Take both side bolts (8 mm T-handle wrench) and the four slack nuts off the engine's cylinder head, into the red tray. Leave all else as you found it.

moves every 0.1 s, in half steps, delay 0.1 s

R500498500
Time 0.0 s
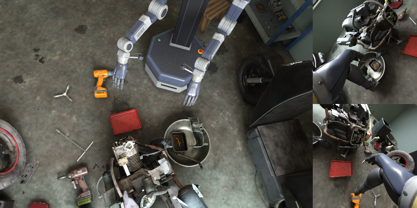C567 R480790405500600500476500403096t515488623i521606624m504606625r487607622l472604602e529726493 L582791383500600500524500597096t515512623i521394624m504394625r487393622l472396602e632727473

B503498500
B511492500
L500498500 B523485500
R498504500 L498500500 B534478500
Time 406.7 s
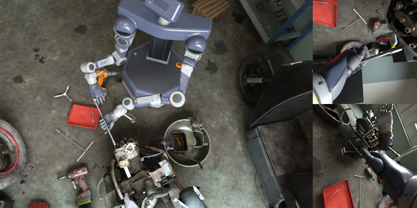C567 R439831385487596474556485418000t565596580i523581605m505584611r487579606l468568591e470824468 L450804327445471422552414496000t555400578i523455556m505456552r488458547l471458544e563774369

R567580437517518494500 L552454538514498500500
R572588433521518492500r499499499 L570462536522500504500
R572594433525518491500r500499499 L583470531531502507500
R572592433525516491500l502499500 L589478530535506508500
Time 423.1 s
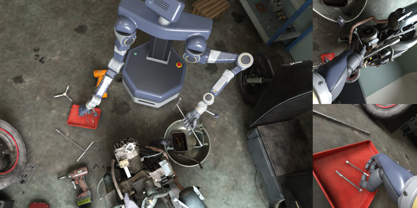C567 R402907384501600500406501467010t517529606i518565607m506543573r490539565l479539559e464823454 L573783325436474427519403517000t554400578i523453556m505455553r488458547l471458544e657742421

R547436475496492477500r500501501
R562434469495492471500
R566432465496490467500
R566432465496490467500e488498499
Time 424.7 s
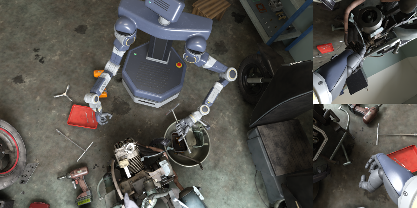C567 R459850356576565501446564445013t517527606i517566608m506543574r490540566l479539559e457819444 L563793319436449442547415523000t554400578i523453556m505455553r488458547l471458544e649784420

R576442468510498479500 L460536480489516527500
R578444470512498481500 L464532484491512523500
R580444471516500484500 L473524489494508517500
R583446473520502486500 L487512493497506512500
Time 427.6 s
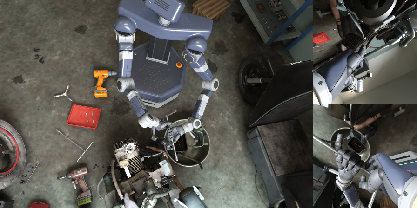C567 R559814340594526521474597494013t517527606i517566608m506543574r490540566l479539559e484794400 L553803314445429457569432523000t554400578i523453556m505455553r488458547l471458544e630805414

Rt500504500i500496500
Rt500505500i501495500
Ri501495500
Ri501495500
Rt500501500i500499500
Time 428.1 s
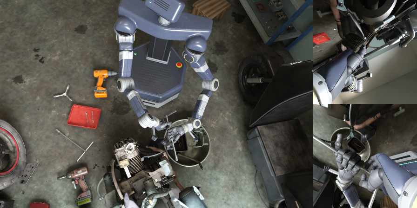C567 R559814340594526521474597494006t517532606i518562608m506543574r490540566l479539559e484794400 L553803314444429457569432523000t554400578i523453556m505455553r488458547l471458544e630805414

Rt500502500
Rt500503500
Rt500503500
Rt500503500
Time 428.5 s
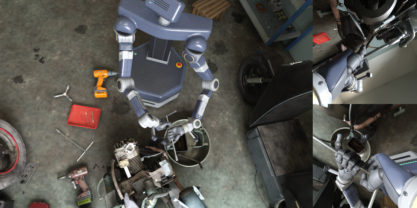C567 R559814340594526521474597494003t517535606i518562608m506543574r490540566l479539559e484794400 L553803314444429457569432523000t554400578i523453556m505455553r488458547l471458544e630805414

hold
Rt500502500
hold
Rt500502500
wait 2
Rt500501500
hold
Rt500503500
hold
Rt500500498i500497498
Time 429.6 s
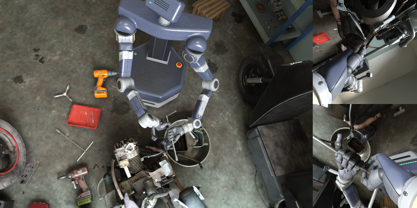C567 R559814340594526521474597494000t517540607i518562608m506543574r490540566l479539559e484794400 L553803314444429457569432523000t554400578i523453556m505455553r488458547l471458544e630805414

Rt501505495i501491495m500500497r500500498l500501498
Rt502511492i503486492r500500497l501500497
Rt502513492i503486493m500500497r500500497l501500497
Rm500500497r500500497l501500497
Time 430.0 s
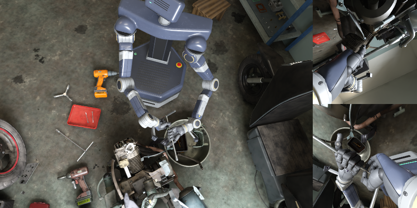C567 R559814340594526521474597494000t518541605i519559607m506544572r490540564l479539557e484794400 L553802314445429457569432523000t554400578i523453556m505455553r488458547l471458544e630805414

Rm500500497r500500497
Rm500500497r500500497l500500498
Rm500500497r500500497l500500498
hold
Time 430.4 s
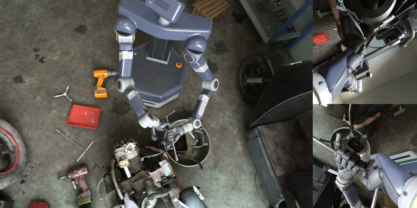C567 R559814341594526521474597495000t519541605i523559607m506544568r491540560l479539554e484794400 L553802314444429457569432524000t554400578i523453556m505455553r488458547l471458544e629805414

Ri498487492m500500497r499501498l500501498 Lt499500500i500498498
Lm500498499r500498499
L500498500t498500499i500499499l500499499
Rt502512493m500501498r500501499l500501499 L500498498r500499499
L503498494m500499500
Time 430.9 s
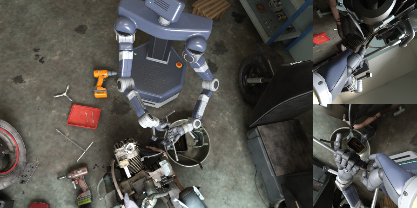C567 R559814340594526521474597495000t519541605i524559607m507544565r490541558l479540552e484794400 L553802314444429457569432524000t553400578i523454556m505455553r488458547l471458544e630805414

L503498490t501500500
Rr500501499l500501499 L504498484i500499499
L506498481
L506498483
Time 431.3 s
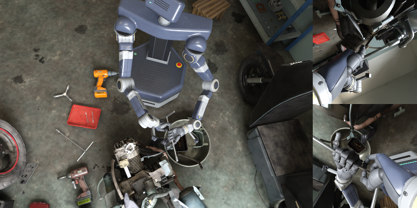C567 R559814340594526521474597495000t520541605i524559607m507545563r490542557l478541551e484794399 L553802312445429457569432523000t553400577i523454556m505456553r488458546l471458544e629804412

L504498484l500500499
R500498504 L504498486
L503498490
Rt501512493i497486491r500501500 L503498494
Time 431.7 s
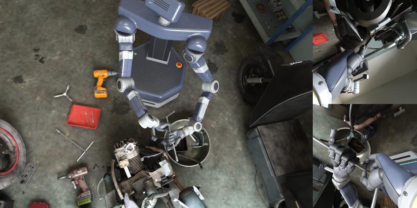C567 R559814340594526521474597495000t520541605i524559607m507545563r490542556l478542550e484793399 L554802309445429456569432523000t553400577i523454556m505456553r488458546l471458544e628804410

hold
hold
Ri502488493
Rt502509495i502491495 Lt502500501i500500499m500500502r500500503l500500502
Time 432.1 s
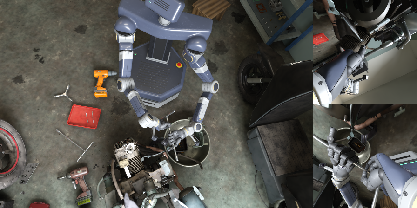C567 R559814340594526521475597494000t519541605i518559607m507545563r490543556l478542550e484794399 L554803308445429456569432523000t553400577i523454556m505456553r488458546l471458544e628804409

Rt501503499i501496499 Lt503501501i500500501m500499501r500500502
Rt500499500i500501500 Lt503501501i500499500r500499501
Rt500498500i499501499 L500496500r500499500
Rt500497500i499502499 Lt499500500m500498499
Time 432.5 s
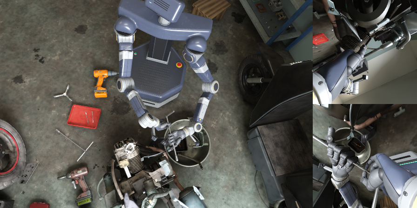C567 R559814340594526521475597494000t519540605i518561608m507545563r490543556l478542550e484794400 L555803308445429457569432523000t557401578i523454556m505456554r488458549l471458546e628804409

Rt500496500i500503499 Li500498499r500499500l500499501
Rt499491502i499506500m500499505r500498503l500498504 Li500497498m500496498r499497497l499498497
Rt499491502i499506500m500498507r500497504l500499503 Lt499500500
Ri500502500m500499507r500498506l501498505
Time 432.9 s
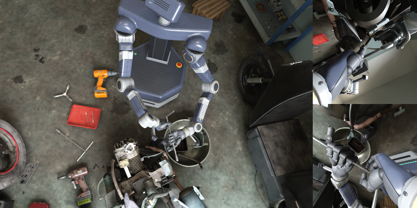C567 R559814340594526521474597494007t518533606i517566607m507544566r490541558l478541553e484794400 L555802308444429457569432523000t555400578i523453556m505455554r487458548l471458545e628803409

Rt499497500i500498501m500500506
Rl500500502
Ri500499500r500500502l500500502
Rm500500501r500500502
Rr500500502l500500502
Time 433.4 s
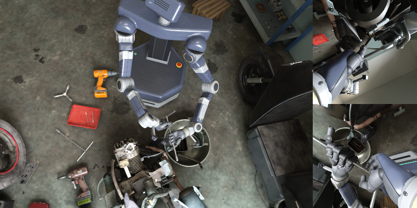C567 R559814340594526521474597494011t517528606i517566608m507543573r490540563l478540557e484794400 L555802308444429457569432524000t554400578i523453556m505455553r487458547l471458544e628804409

Rr500500502l500500502
R500498498
R503498488
R505498476 L500498500502500500500
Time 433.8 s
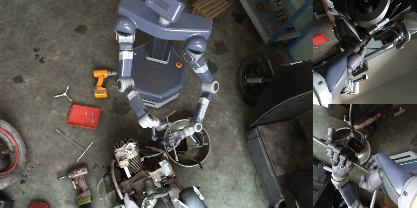C567 R559814340594526521474597495011t517528606i517566608m507543574r490540566l478539559e484794399 L555802308444429457569432524000t554400578i523453556m505455553r487458547l471458544e628804409

R505498470
R505498474
R504496484 L498496502
hold
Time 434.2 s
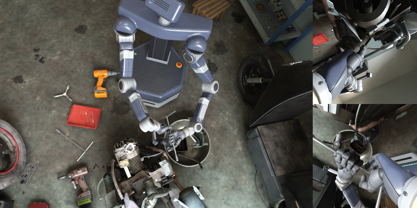C567 R560814334594526521474597495011t517528606i517566608m507543574r490540566l478539559e487788396 L555803308445429457569432523000t554400578i523453556m505455553r487458547l471458544e628804409

hold
hold
R500500498
R502502496t500504500i500496500
Rt500505500i500495500
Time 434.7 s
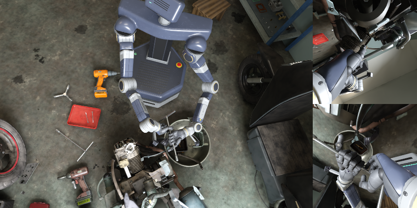C567 R560814333594526521474597494011t517528606i517566608m507543574r490540566l478539559e488787395 L555803308445429457569432523000t554400578i523453556m505455553r487458547l471458544e628804409

hold
Ri500495500
Rt500501500i500499500
Rt500502500i500501500
Rt500503500
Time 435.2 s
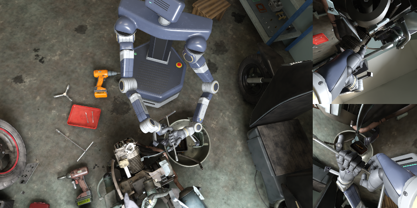C567 R561814333594526521474597494004t517534607i518561608m507543574r490540566l478539559e488787395 L555802308445429457569432523000t554400578i523453556m505455553r487458547l471458544e628804409

Rt500503500
Rt500503500
hold
hold
Rt500501500
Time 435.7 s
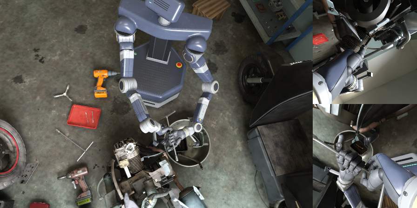C567 R561814333594526521474597494000t517538607i518562608m507543574r490540566l478539559e488787395 L555803308445429457569432523000t554400578i523453556m505455553r487458547l471458544e628804409

Rt500501500
Rt500501500
Rt500501500
hold
Rt500501500
Rt500499499i500497499
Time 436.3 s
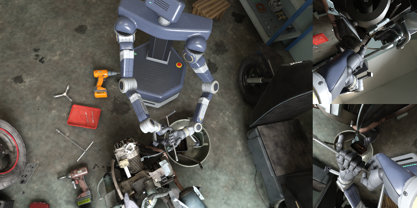C567 R561814333594526521474597494000t517539607i518562608m507543574r490540566l478539559e488787395 L555803308445429457569432523000t554400578i523453556m505455553r487458547l471458544e628804409

Rt501504496i502492496m500500498r500500498l501500499
Rt501509494i502488494m500500497r500500497l501500497
Rt501511493i502487493m500500497
Ri502489494m500500497r500500497l501500497
Rm500500497r500500497
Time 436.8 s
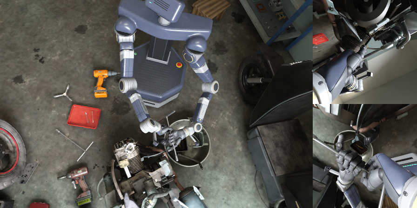C567 R561814333594526521474597495000t518540605i518559607m507543571r490540563l479539557e488787395 L554802308445429457569432523000t554400578i523453556m505455553r487458547l471458544e628804409

Rt502510495i502489494m500500497r500500497l500500498
Rm500500497r500500497l500500498
L502498502498500500500i501499494m500498495r500498497l500499499
Rm500500497r500501497l500501498 Lt502500500i500504504m500503506r501503509l501503508
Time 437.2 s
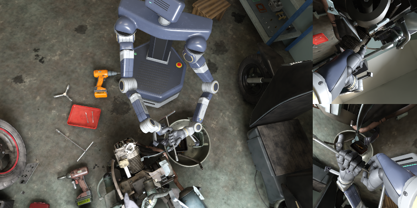C567 R561814333594526521474597495000t518541604i518559607m507543567r491540560l479540554e488787395 L555802308445429457569432523000t554400578i523453556m505455553r487458547l471458544e628804409

Lt507502501i499498527m500498532r501499533l501500527
Li499475548m500474554r500477554l499482542
Ri502488494m500501499r499501499l500501499 Lt507503501i501466540m500457548r499460547l497474535
Li501472520m500467524r499469523
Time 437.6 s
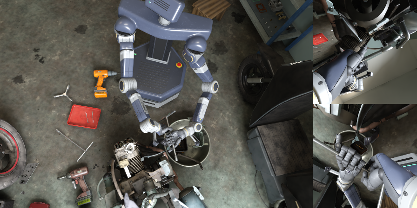C567 R561814333594526521474597495000t518541604i518559607m507543564r491541557l479540552e488787395 L555802308445428457570432524000t560402579i522452584m505454586r488457582l472458572e628804409

Li501486506m500485506r499482506l498490505
Rm500501499r500502499 Li500492502m500493501l499493502
L498500500
L496506502i500498500
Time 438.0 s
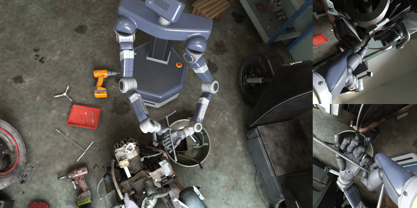C567 R561814333594526521475597495000t518541604i518559607m507544563r490542556l478541551e488787395 L555802308445428457569432524000t564404580i523422605m505419611r487423606l468435591e628804409

L494510501
L496508502
hold
hold
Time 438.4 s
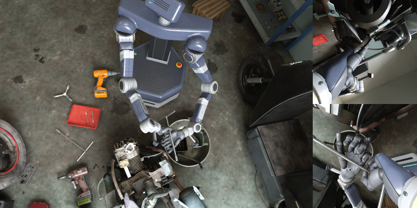C567 R561814333594526521475597495000t518541604i518559607m507545563r490543556l478541551e488787395 L554804308445428457569432524000t564404580i523420605m505416611r487422606l468431591e627805409

hold
L511520511
L524544523
L539560532
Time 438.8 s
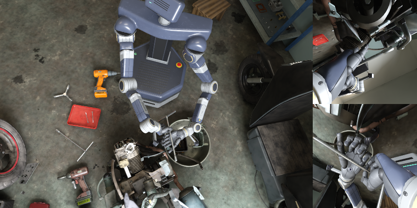C567 R561814333594526521475597494000t518541604i518559607m507545563r490543556l478541551e488787395 L555806309445428457569432524000t564404580i523420605m505416611r487422606l468431591e627805410

L552562538
Rt502508496i503488493 L565550535
L572530526e518494518
L581506515
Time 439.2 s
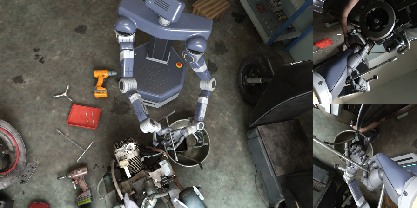C567 R561814333594526521475597494000t518541604i520559607m507545563r490543556l478541551e488787395 L566819316445429457569432524000t564404580i523420605m505416611r487422606l468431591e627808417

R498498502t501509496i498487492 L590486504
R483496512494502503500t501509495i497492496 L595476498
R463496526487506509500t502510495i500491496 L583472495502500500500
R443494540482510514500i502490495 L518472482511502505500
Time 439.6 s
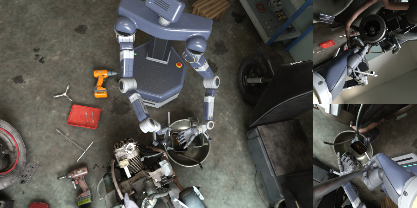C567 R559814334594527520474596493000t517544604i519554606m507545563r490543556l478541551e486789396 L585818318445429457569432524000t564404580i523420605m505416611r487422606l468431591e633804419

R432494549478512518500t503511494 L447476468523502513500
R423492556476512519500i502489493e442558556 L409476464530500517500
R421492560474512519500e445552558 L405472465532498518500
R421490556474512517500t503512493i502488493 L409464470532496520500e492498481
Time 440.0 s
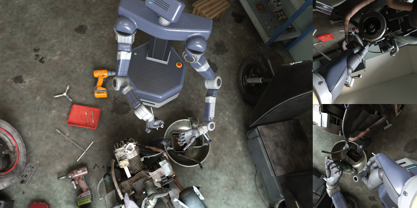C567 R545814343591541506460590481000t517544605i520553607m507545563r490543556l478541551e474802407 L580813311450432447575435513000t564404580i523420605m505416611r487422606l468431591e633803416

R418496553478510520500 L416456473530494521500e492498481
R416502551482510520500 L428452478528492523500
R418506547484510520500t503513492i502487492 L435448483527492525500
R417512541486508519500 L447444488525490525500
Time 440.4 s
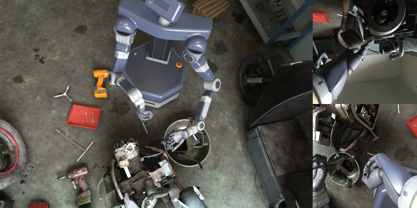C567 R527814354584553490446579470000t516544606i519553608m507545562r490543556l478541551e466812421 L563805304463438431584446503000t564404580i523420605m505416611r487422606l468431591e631803412

R416516535488506517500 L458442493523488527500
R416520529492504515500 L468442497521488528500
R415526525498504516500t503513491 L476442501519488530500
R413532521502504516500e495512548 L485442504517488530500
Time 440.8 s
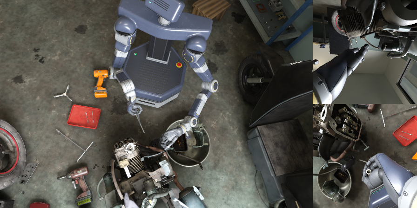C567 R508818362576561480436569467000t517544606i519553608m507545562r490543556l478541551e464819436 L554793302481446418593464502000t564404580i523420605m505416611r487422606l468431591e628805411

R413534519502504514500e495510542 L493442507515488532500
R414536515504504515500t503511493i502489493 L499444508513488532500
R414538513506504515500 L505446511510488533500
R412538512507504513500t503513492i502487492 L510446515508488533500
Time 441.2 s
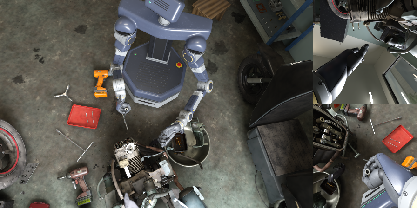C567 R489826366569570479428562470000t516544606i519553608m507545562r490543556l478541551e464821446 L553781302501455411599486508000t564404580i523420605m505416611r487422606l468431591e621811414

R412538512507504513500t504513491i503487491 L514448518508488533500
R414538513506504515500t504514491 L518450518508488535500
R414538513506504515500 L522454521506490535500
R412538512507502513500 L526456523504490535500
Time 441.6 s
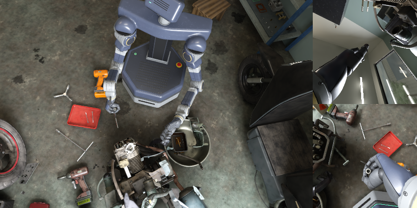C567 R469836368561577481421556475000t516544606i519553608m507545562r490543556l478541551e465823451 L556770305520464409598512517000t564404580i523420605m505416611r487422606l468431591e607819419

R412538510507502513500 L529458525504488535500
R414538511506504515500e489496509 L531462528504488535500
R414538513506504515500e487496509 L535464528502490536500
R412538512506504515500e487498505 L539466528500490536500e451506521
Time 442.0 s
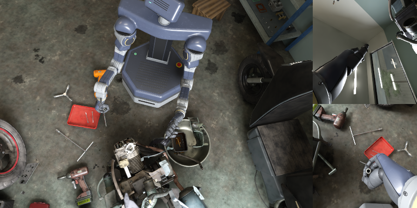C567 R450845371554583483416550479000t516544606i519553608m507545562r490543556l478541551e464822454 L563762311535475410590536525000t564404580i523420605m505416611r487422606l468431591e591824425

R414542513507504513500t503511493i502489493e486498502 L541468531500490536500e464504516
R416540513506504515500t504514491i503487491 L543468533498490536500e470502515
R416544513506504515500 L541470533498490536500
R418550511509504513500 L542472535498490538500
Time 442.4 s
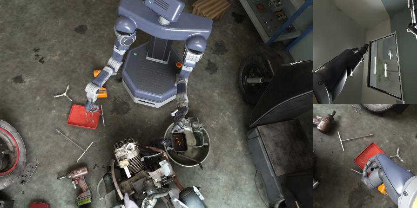C567 R430853373544589485411542484000t517544606i520552608m506546561r490543556l478541551e460821454 L571755317546486412575558531000t564404580i523420605m505416611r487422606l468431591e582824429

R418544511507504513500 L544472537496490538500
R435538509507502511500 L544478537496490536500
R451532507505502511500 L542480539494490536500
R471522507 L544482541492492535500
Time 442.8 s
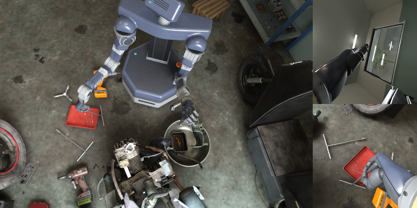C567 R413861375538592488408536487000t518541606i519550608m506545561r490543556l478541551e456820453 L581751325555499416554577534000t564404580i523420605m505416611r487422606l468431591e580825431

R491512505503500506500t500515491 L542482541492492535500
Rt498512493i502492493m500500502 L536486534495492530500
Rr500500501 L525490525496494522500
Rt498514492i502490492 L515496514497496512500
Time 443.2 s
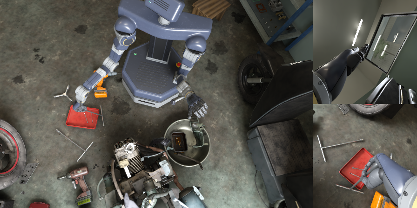C567 R408863376536593488407534489000t521542607i519551608m506544561r490543556l478541551e454819452 L590747334559509419531589533000t564404580i523420605m505416611r487422606l468431591e580825433

Rt499515491i503488491
Rr500500499 L500500502500500500500
Ri502489491
Rt499514491i503489491
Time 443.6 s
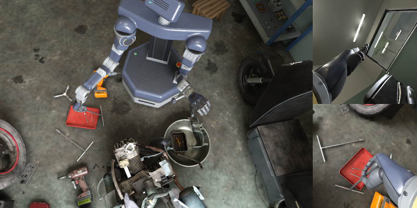C567 R408863376535593488407534489000t522542607i519551608m506544562r490543556l478541551e455819452 L592747336559511420526591532000t564404580i523420605m505416611r487422606l468431591e580825434

R500498500500500500500i503490491m500501501
Rt498513490
Ri503491491
Rt499512491
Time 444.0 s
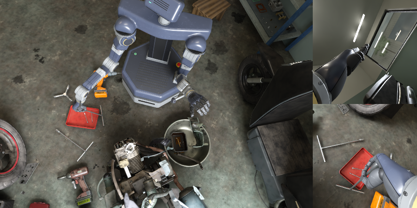C567 R408863376536593488407535489000t522543606i519552608m506545562r490543556l478541551e454819452 L591747336559511420526591532000t564404580i523420605m505416611r487422606l468431591e580825434

Rt499511491i503491492
Rt499508494i502493496
Rt499499505i499505509m500496509r499499502
Rt496477518i497529520m499505539r500495525l503494511
Rt493456519i499547516m498540560r497517557l502499538
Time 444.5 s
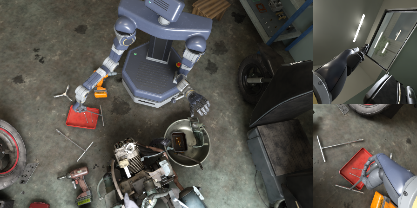C567 R408863376535593488407534489000t522542607i521553610m506543564r490542556l478541551e454819452 L591747336559511420526591532000t564404580i523420605m505416611r487422606l468431591e580825434

Rt494451510i502544504m498557550r495554560l497529554
Rt497466499m499549521r497561536l489562539
Rt499484496i502510497r501541508l492556513
Ri501504499m500513499r502516499l497535493
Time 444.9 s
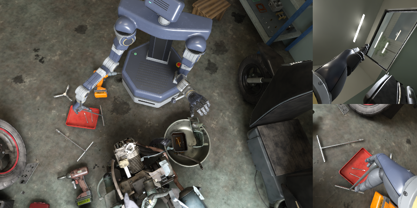C567 R408863376535593488407534489092t516492624i520604625m504593627r486586623l474568610e454819452 L591747336559511420526591532000t564404580i523420605m505416611r487422606l468431591e580825434

Rr501511498l500513494
R502498500500500498500t499505502i500495502m500497500r500499499l501495502
R504498502503500494500t500511502i500491502m500496500r500497499l501496502
R506496503505498490500m500496500l500496502
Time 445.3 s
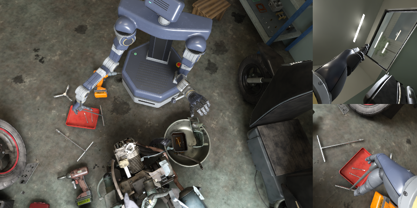C567 R408863376536593488407535489096t515487623i521606624m504603626r488603622l472600605e454819452 L591747336559511420526591532000t564404580i523420605m505416611r487422606l468431591e580825434

R508496503506498487500i500495500m500496499r500495500l500496502
R508496503506500487500t500504500i500497500r500495500
R506496503505500489500t499505500i500496500m500495500r500495500
R506498503503498492500t499505500i500496500m500494500r500495500l500494501
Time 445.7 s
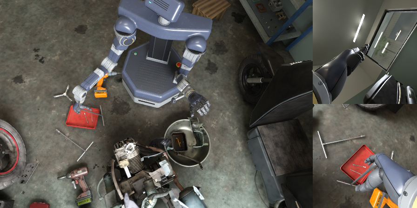C567 R410863377544589492410543490084t516498624i521597626m504597625r488596622l472592608e451818450 L591747336559511420526591532000t564404580i523420605m505416611r487422606l468431591e580825434

Rt500505500i500496500r500495500l500493501
R502498500500500498500t500505500i500496500m500495500r500495500l500494500
Rt500505500i500496500m500495500r500495500l500496500
R500500500t500504500i500496500m500495500r500495500l500495500
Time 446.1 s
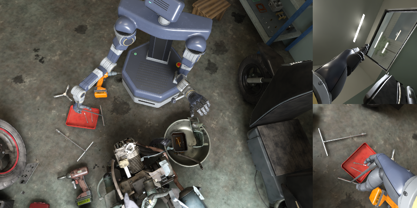C567 R410862377548588494412547490072t515504624i521591626m504591625r488590621l472584609e450817450 L591747336559511420526591532000t564404580i523420605m505416611r487422606l468431591e580825434

Rt500504500i500496500m500495500r500495500l500495500
Rt500504500i500496500m500495500r499495500l500495500
Rt500504500i500496500m500495500r499495500l500495500
Rt500504500i500496500m500495500r500495500l500495500
